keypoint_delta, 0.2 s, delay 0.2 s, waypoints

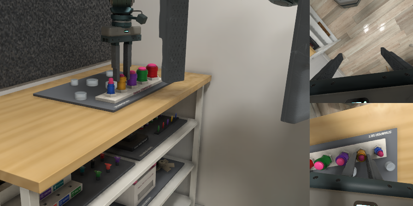R -102 268 1130, 0 100 0, -73 0 -69, 32. L 64 75 298, 0 100 0, 62 0 -79, 128. Base. Camera 341, 1 30 95, 100 -3 0

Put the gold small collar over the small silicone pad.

R500501500481501472519501528 L500500500501500499501500499 B500500501
